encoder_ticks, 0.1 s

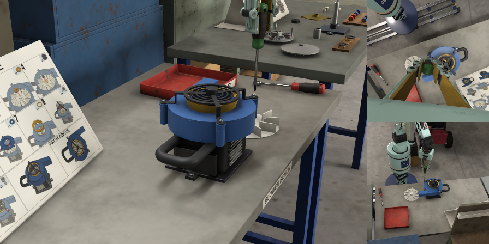R joints 8 15 117 0 48 -133, 617 -81 326, 0 0 -100, 82 57 0, 30. Torso joints 104. Base. Camera 817 1106 603, -3 -92 -40, -100 3 0
2137,2222,3378,2049,2595,539,30,104,0,0,2048

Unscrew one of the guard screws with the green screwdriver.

2137,2222,3378,2050,2594,774,0,104,0,0,2048
